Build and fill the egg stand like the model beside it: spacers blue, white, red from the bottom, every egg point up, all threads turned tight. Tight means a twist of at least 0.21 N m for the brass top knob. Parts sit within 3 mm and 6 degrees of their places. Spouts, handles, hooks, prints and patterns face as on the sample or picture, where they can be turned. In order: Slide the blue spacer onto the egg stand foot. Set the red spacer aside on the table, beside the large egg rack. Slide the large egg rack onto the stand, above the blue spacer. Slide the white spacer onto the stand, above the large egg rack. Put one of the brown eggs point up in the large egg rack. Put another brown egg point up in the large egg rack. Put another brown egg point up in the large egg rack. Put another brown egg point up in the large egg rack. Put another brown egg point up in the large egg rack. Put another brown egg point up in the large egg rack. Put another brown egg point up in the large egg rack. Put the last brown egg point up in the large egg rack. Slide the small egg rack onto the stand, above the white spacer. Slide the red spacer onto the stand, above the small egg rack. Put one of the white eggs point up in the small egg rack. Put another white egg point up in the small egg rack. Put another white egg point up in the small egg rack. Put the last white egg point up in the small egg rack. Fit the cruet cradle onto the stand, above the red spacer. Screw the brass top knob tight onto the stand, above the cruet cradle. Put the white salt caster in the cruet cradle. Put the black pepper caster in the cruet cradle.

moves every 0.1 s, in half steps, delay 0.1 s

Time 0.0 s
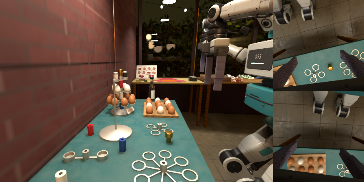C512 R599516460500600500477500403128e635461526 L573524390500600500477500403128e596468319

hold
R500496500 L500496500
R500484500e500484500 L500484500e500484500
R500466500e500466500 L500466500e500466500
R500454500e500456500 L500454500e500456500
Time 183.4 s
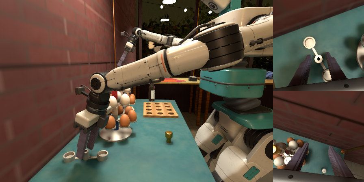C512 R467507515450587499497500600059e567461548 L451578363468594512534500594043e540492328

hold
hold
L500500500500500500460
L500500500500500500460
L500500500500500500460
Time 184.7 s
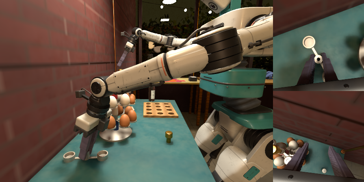C512 R467507515450587499497500600059e567461548 L451580363468594512534500594021e540493329

L500472502500498500500
L504450502500488500500
L513432505500476500500
L525422509500468500500
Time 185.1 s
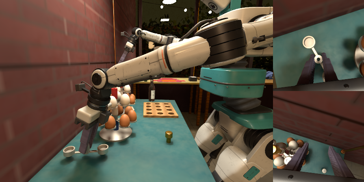C512 R467507515450587499497500600059e567461548 L452573363467594509528500596021e540490327

L534416516500466500500e507446475
L541412524500464498500e502446486
R500500500 L545412527502462498500e501452492
L546416531502462498500e500456496
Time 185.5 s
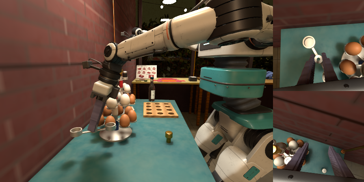C512 R467508515450587499497500600059e567462548 L460554367466594500501500600021e541479321

L546416533500464500500e497454506
L546420537500464500500
L545422541500462498500
L541424544500462498500
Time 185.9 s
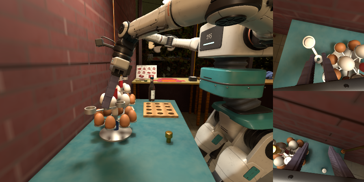C512 R467508515450587499497500600059e567462548 L470536374466594491473500596021e541470322

L540428548500464498500
L534434551500464500500
L530440553500464500500
L524446556500464500500
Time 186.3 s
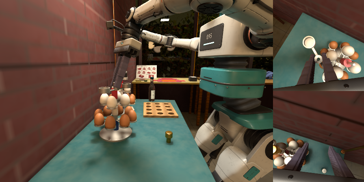C512 R467507515450587499497500600059e567462548 L478521385471594482447500585021e537462331

L517452559500462500500
L509460563500464500500
L501470566500464500500e488472592
L489486566500466500500e494474595
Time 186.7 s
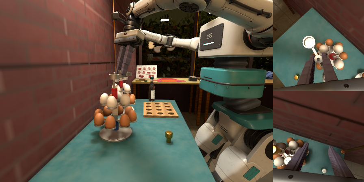C512 R467507515450587499497500600059e567462548 L481511398478594474426501567021e533456347

L479496561500472502500e498488593
L479504543500480502500
L485504524500488502500
L491502509502494502500
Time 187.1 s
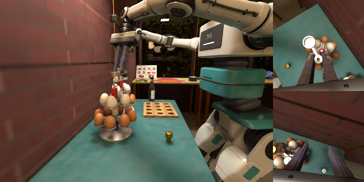C512 R467508515450587499497500600059e567462548 L478511410483594470414501551021e532453367

hold
L500500500500500500500
hold
L500498498
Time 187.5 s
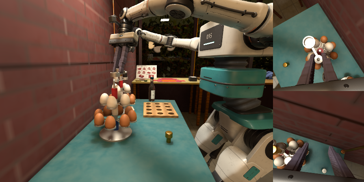C512 R467507515450587499497500600059e567462548 L477511410483594470413500550021e532454369

L491500489
L484502482
L479510478
L480514480
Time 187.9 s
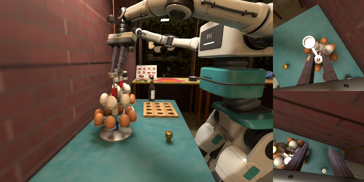C512 R467507515450587499497500600059e567462548 L475512408483594470413500550021e532454369

L489516489
L498516496
L500518500
L500518500
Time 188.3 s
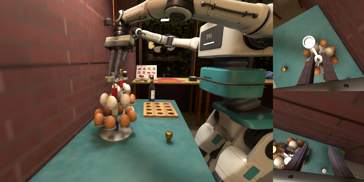C512 R467507515450587499497500600059e567462548 L473516406483594470413500550021e531456367

L500518500
L500514500
L500508500
hold
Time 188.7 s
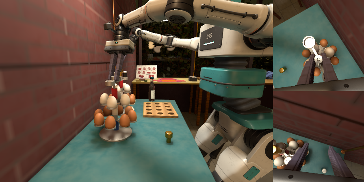C512 R467507515450587499497500600059e567462548 L472519406483594470413500550021e531458367

hold
hold
L500512500
L500524500
L500526500
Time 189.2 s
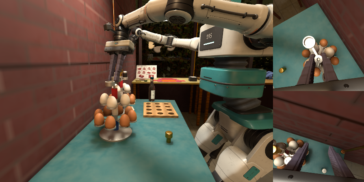C512 R467507515450587499497500600059e567462548 L472521405483594470413500550021e531459367

L500520502
L502512500
hold
L500498500
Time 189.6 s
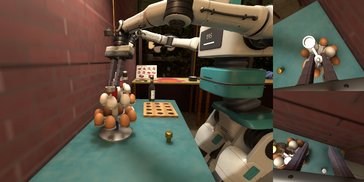C512 R467507515450587499497500600059e567462548 L472526406483594470413500550021e530461366

hold
L500500500500502500530
hold
L500500500500500500500
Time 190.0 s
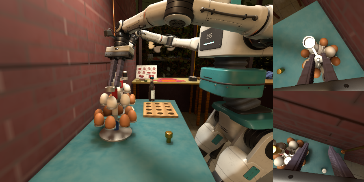C512 R467507515450587499497500600059e567462548 L472526405483594471414500550021e530461366

hold
hold
hold
hold
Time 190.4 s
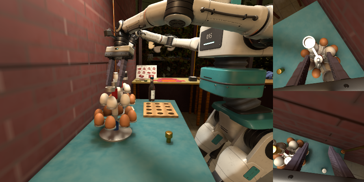C512 R467507515450587499497500600059e567462548 L472526405483594470414500550051e530461366

hold
L505492508
L512482519
L521470530502498500500
L532466535506496497500
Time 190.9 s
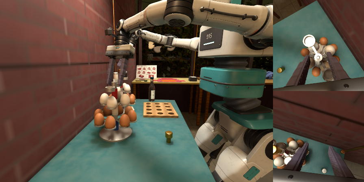C512 R467507515450587499497500600059e567462548 L474524407483594471414500550051e530460367

L559474524513492492500
L585494505519488488500
L591520482521486488500
L587542468519488490500
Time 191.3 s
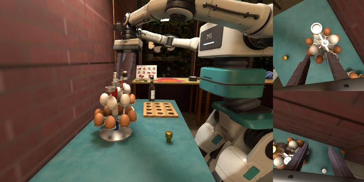C512 R467507515450587498497500600059e567462548 L486519412489597478411500545051e531457362

L580558461515488492500
L576564459513490492500
L572570458511490493500
L568572458509490493500
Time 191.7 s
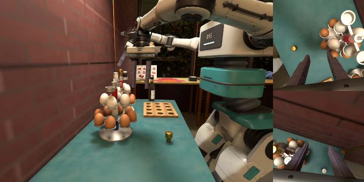C512 R467507515450587498497500600059e567462548 L504530405495599490407499538051e533464341

L564574461508490495500
L562576461506492495500
L558576461506492497500
L556576464504492498500
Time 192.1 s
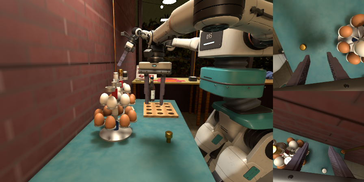C512 R467507515450587498497500600059e567462548 L518546396498600496405500531051e538473326

L551572468504492498500e526532463
L543564473504492498500e525526467
L530546481
L517528488502496500500
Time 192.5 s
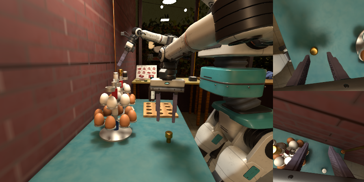C512 R467507515450587498497500600059e567461548 L529562389500600499403500525051e544480317

L508512495
hold
hold
hold
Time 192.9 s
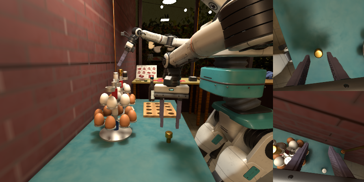C512 R467507515450587499497500600059e567461548 L532566387500600500403500523051e546482315

L498510500
L498524500
L500542500
L500552500
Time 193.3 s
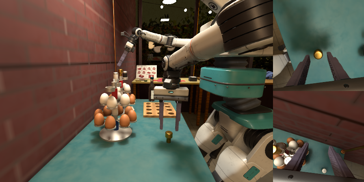C512 R467507515450587499497500600059e567461548 L532569387500600500403500523051e546483315

L500544500
L500530500
L500514500
L500504500
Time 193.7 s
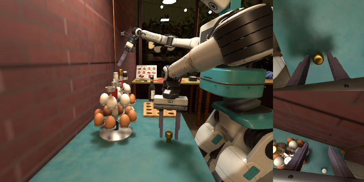C512 R467507515450587499497500600059e567461548 L532578387500600500403500523051e546488317

hold
hold
L500500500500500500460
L500500500500500500460
L500500500500500500460
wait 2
L500500500500500500468
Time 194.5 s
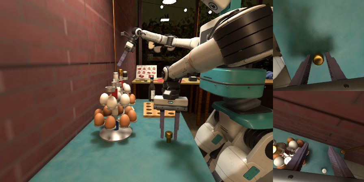C512 R467507515450587499497500600059e567461548 L532578387500600500403500523032e546489317

hold
hold
L500488500
L498474502
L487456513500496500500e489476509
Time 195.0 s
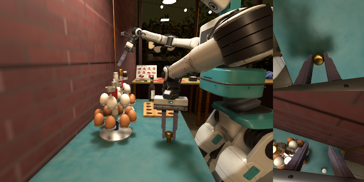C512 R467507515450587499497500600059e567461548 L532577387500600500403500523030e546488316

L475440527500490500500e480466518
L466428536500488498500
L458422541500488500500
L455420543500488500500
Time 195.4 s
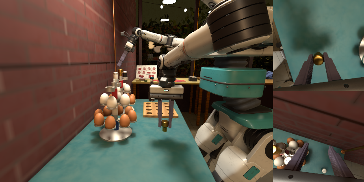C512 R467507515450587499497500600059e567461548 L527565392500600500402500517030e542482320

L452420542500488500500
L450422540500488500500
L448422538500488502500
L444424536500488502500
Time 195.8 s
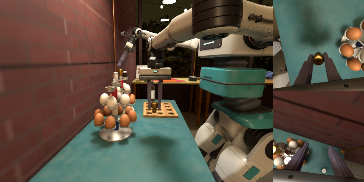C512 R467507515450587499497500600059e567461548 L516548401501600500400501508030e537475329

L441426535500486500500
L439428531500486500500
L437428529500486502500
L432430526500484502500
